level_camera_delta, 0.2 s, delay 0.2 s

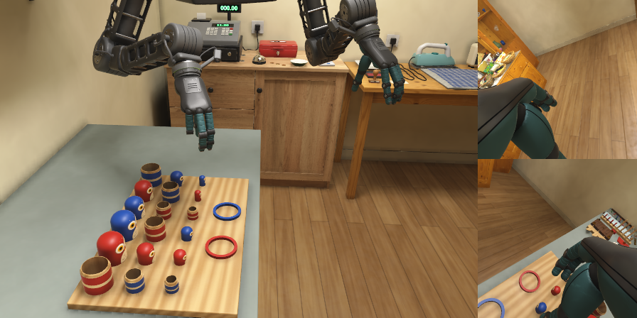R -80 358 781, 1 100 1, 29 1 -96, 57, tips 15 10 124, 24 80 126, 6 84 125, -10 40 66. L 350 301 948, 0 100 0, -52 0 85, 96, tips 15 12 123, 21 -106 124, 4 -106 125, -13 -107 122. Base. Camera 1405, 1 47 89, 100 -1 0

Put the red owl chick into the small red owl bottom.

R493552527500537501475t500513500i500489500m500488500r500500500 L500500500 B500500500
